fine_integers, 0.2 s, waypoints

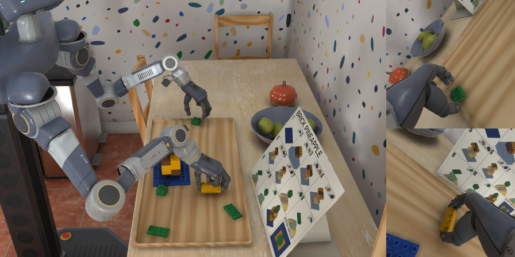R 559 -109 769, 0 0 -100, 100 -1 0, 57, tips 15 12 125, 23 84 125, 6 84 125, -10 40 61, -21 40 55. L 517 321 790, 0 0 -100, -91 42 0, 51, tips 15 -14 124, 24 -79 125, 6 -79 125, -10 -40 66, -21 -39 60. Base. Camera 512 -1270 1734, 0 84 -54, 100 -1 -2
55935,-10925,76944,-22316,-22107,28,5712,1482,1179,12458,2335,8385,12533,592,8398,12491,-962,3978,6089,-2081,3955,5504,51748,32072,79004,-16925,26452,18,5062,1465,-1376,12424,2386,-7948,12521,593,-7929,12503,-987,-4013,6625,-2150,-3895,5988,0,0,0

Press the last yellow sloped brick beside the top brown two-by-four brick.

55299,-10549,79979,-22216,-22201,44,4253,1800,5357,11247,2178,6000,12139,547,6220,11908,-966,3985,5863,-2068,3951,5359,51747,32086,79002,-16924,26452,17,5042,1525,-1331,12418,2435,-7973,12524,589,-7949,12507,-1014,-4015,6657,-2126,-3898,5999,-1,2,-3
